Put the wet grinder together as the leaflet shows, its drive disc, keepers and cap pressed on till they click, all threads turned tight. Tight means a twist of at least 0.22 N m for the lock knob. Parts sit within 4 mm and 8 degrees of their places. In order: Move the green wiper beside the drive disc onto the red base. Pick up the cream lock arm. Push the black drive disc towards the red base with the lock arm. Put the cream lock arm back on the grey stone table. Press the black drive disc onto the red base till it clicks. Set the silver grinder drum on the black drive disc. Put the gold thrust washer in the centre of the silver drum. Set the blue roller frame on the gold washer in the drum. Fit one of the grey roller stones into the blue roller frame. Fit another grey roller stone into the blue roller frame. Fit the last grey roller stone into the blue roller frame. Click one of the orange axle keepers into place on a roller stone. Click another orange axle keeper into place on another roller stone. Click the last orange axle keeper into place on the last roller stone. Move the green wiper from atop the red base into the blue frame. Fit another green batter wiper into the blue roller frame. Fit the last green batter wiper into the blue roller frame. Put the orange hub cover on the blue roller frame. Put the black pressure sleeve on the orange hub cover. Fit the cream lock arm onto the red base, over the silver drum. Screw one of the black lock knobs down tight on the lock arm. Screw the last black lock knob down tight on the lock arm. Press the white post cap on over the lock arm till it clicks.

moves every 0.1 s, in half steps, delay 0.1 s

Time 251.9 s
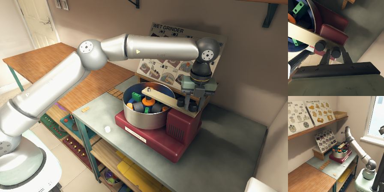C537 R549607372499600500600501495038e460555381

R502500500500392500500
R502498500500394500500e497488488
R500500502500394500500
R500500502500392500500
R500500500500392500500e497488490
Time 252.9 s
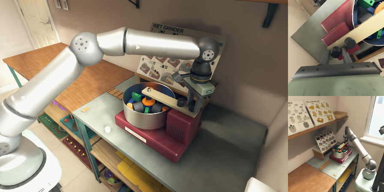C537 R549607372500600500456500590038e459548375

R500498500500394500500
R498500500500392500500e499488488
R498500502500392500500
R498500500500394500500
R500500498500394500500
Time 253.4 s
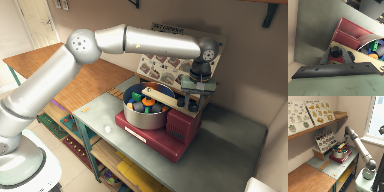C537 R549607372500600500400500509038e458544370

R500500500500410500500e501494488
R500498500500452500500
hold
hold
R500500500500500500462
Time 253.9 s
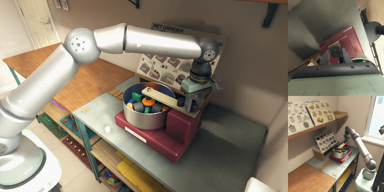C537 R549607372500600500409500458038e459543367

hold
hold
hold
R500500500500504500500
R500502500500542500500
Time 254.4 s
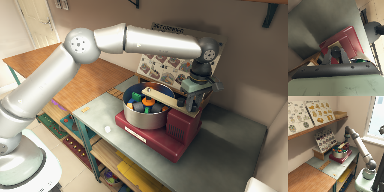C537 R549607372500600500409500458028e459543367

R500502500500588500500
R500502500500610500500
R500502500500616500500e498514524
R500502500500616500500
R500502500500616500500
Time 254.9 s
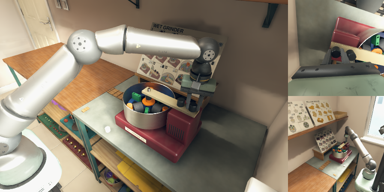C537 R549607372500600500410500544028e459545371

R500502500500616500500
R500502500500616500500e500516520
R500502500500614500500
R498502500500614500500
R498502500500616500500
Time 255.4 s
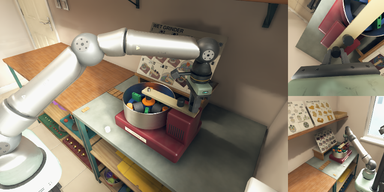C537 R549607372500600500499500600028e459548376

R498502500500616500500e503518518
R498502502500616500500
R498502502500616500500
R498502502500614500500e503518516
R498502502500616500500
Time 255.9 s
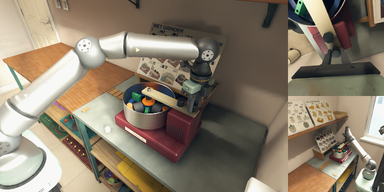C537 R549607372500600500590500545028e459552380

R498502502500616500500
R498502502500616500500e503518514
R500502502500616500500
R500502502500616500500
R500502502500616500500e503516510
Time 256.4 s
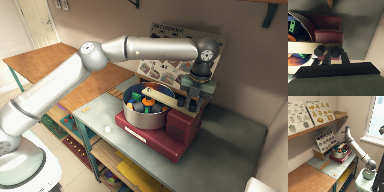C537 R549607372500600500580500439028e460557383

R500502504500612500500
R500502502500580500500
R500502502500540500510
R500502502500514500500
R500500500500500500500
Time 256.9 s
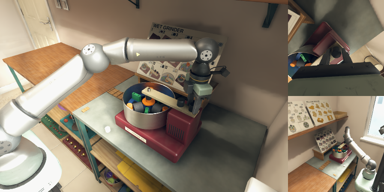C537 R549607372500600500519500402038e460560385

R502498498500460500500e502500498
R502500498500414500500
R500502498500390500500
R500500498500384500500e497486490
R500498500500384500500
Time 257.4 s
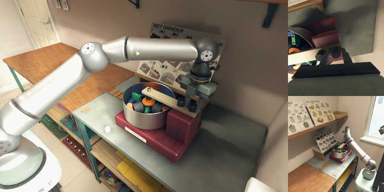C537 R549607372500600500575500434038e460558384

R502500502500384500500
R500498500500384500500e499488492
R500500500500384500500
R500500500500384500500
R500500500500386500500
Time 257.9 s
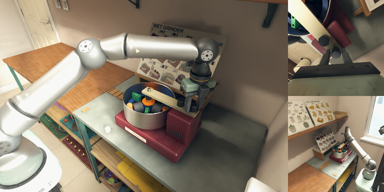C537 R549607372500600500592500539038e459554381

R502500500500386500500e501488488
R500500502500384500500
R500500502500384500500
R500498500500384500500
R500500500498384500500e501490488
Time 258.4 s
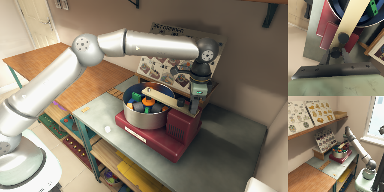C537 R549607372500600500506500600038e459549377

R500500500500386500500
R500500502500384500500
R500498498500384500500
R498500500500386500500e499488488
R500502500500386500500
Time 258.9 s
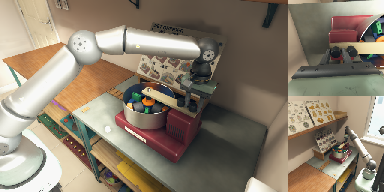C537 R549607372500600500413500550038e459545372

R500500502500384500500
R500498500500386500500
R498500500500420498500
R500500500500460498462
R500500500500486500500
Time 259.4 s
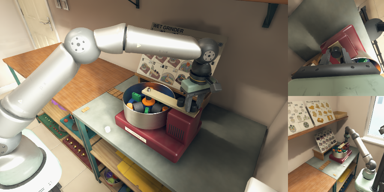C537 R549607372501600500408501461037e459542367

R500500500
hold
R500500500500504500500
R500500500500538500500e503508512
R502500500500580500500
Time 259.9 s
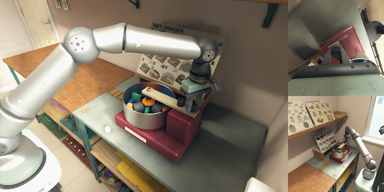C537 R549607372501600500407501462029e458542367

R502500500500602500500
R500500500500608500500
R500500500500608500500e504514520
R500500500500608500500
R500500500500608500500
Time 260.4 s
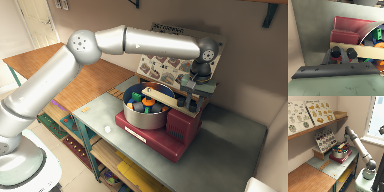C537 R549607372501600500417501556029e458545372

R500500500500606500500e501516518
R500500500502606500500
R498500500502608500500
R498500500500608500500
R498500500500606500500e503518518
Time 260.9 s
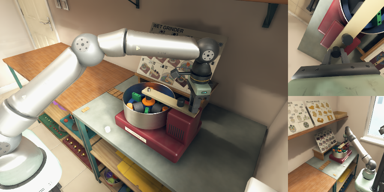C537 R549607372500600499506501600029e459549376

R498500500502606500500
R498500502502608500500
R498500502500608500500
R498500502500608500500e501516514
R498502502500608500500
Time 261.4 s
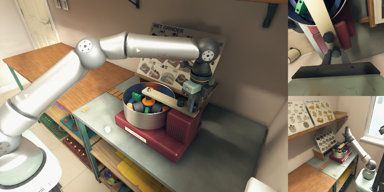C537 R549607371500600499589501546029e459553380

R498502502500606500500
R500502502500606500500e501516512
R500502504500608500500
R500502504500608500500
R500502504500606500500e501516510
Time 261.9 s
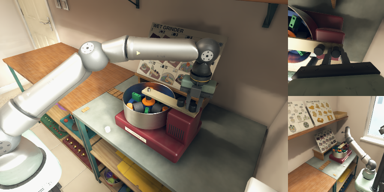C537 R549607372499600500585501448029e460557383

R500502504500608500500
R500502502500604500500
R502502502500570500500
R502500502500528500500
hold
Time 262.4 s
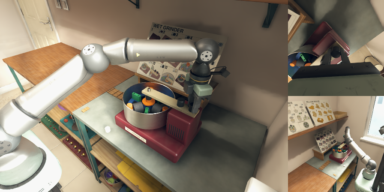C537 R549607372499600501519501402029e460560385

hold
R500500500500500500500
hold
hold
hold
R500500500500500500510
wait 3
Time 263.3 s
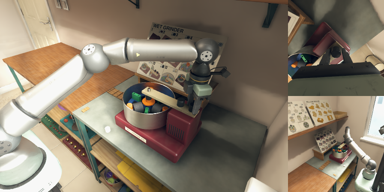C537 R549607372499600501518501402039e460560385

R500500500500498500500
R502500500500468500500
R502500500500420500500
R502500500500392498500e498488494
R500500500500384498500
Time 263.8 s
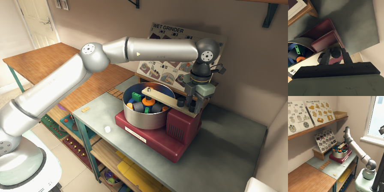C537 R549607372500600500555501416039e460558384

R500502500500384500500
R502500498500386500500e499488490
R500500500500384500500
R500500502500384500500
R500498498500384500500
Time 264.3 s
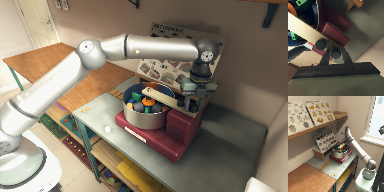C537 R549607372500600500599500513039e459555381

R500500500500384500500e499488490
R500500502500384500500
R500500502498384500500
R502498500500384500500
R502500500500386500500e499488486
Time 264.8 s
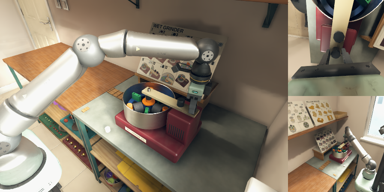C537 R549607372500600500532500595039e459550378

R500500500500386500500
R498500502500384500500
R500500500500384500500
R500500502500384500500e499488486
R500500500500384500500
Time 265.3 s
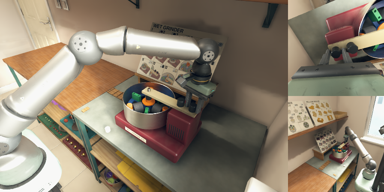C537 R549607372500600500430500571039e459546373

R498500500500384500500
R498500500500384500500
R500500500500386500500e499492484
R500500500500412500500
R500498500500452500461
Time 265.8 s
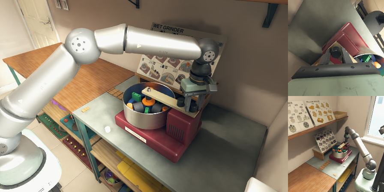C537 R549607372500600500404500471039e459543368

R500498500500482500500
hold
hold
hold
R500500500500530498500
R502500500500574498500
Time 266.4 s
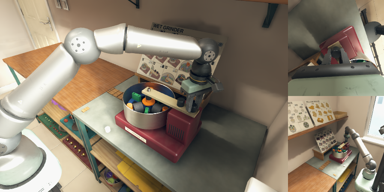C537 R549607372500600500409500458029e459542367

R502500500500600500500
R502500500500608500500e496514522
R502500500500608498500
R500500500500608500500
R500500500500608500500
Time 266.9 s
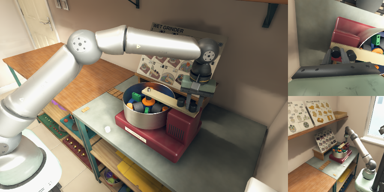C537 R549607372500600500410500544029e459545371

R500500500500608500500
R500500500500608500500e500516522
R500500500500608500500
R500500500500608500500
R500500500500608500500
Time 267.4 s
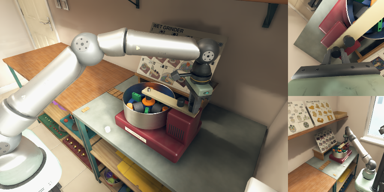C537 R549607372500600500492500600029e459548376

R500500500500608500500
R500500500500608500500e501520518
R500500502500608500500
R500500502500608500500
R500500502500608500500
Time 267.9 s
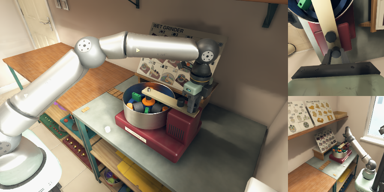C537 R549607372500600500582500557029e459552380

R500500502500608500500
R500500502500608500500e503518512
R500500502500608500500
R500500502500608500500
R500500502502608500500e505516510
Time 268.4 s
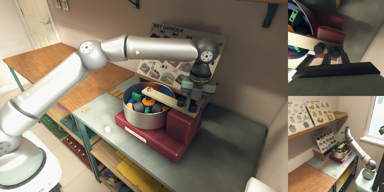C537 R549607372500600500591500458029e459556383

R500500502502596500500
R500500502500578500500
R500500502500560500500
R502500502502544500500
R502500502502528500500
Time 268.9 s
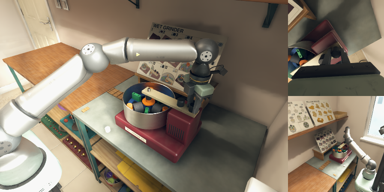C537 R549607372500600500531500405029e460559385

R502500502502514500500
hold
hold
R500500502500512500500
R500500502500522500500
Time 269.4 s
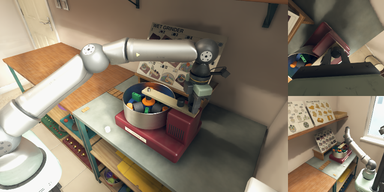C537 R549607372500600500519500402029e460560385

R500500502500518500500
hold
hold
R500500500502502500511
hold
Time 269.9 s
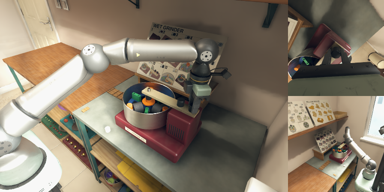C537 R549607372500600500509500400029e460560385

hold
hold
R500498500
R500484500
R498468500
R492458501500496500500e496488496
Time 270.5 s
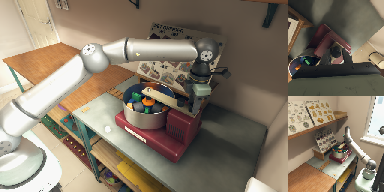C537 R549606372500600501508501400040e460559384

R480456504500490500500
R455466512500480500500
R427476518500468500500
R402482524498462500500
R388484527498458500500e392450555
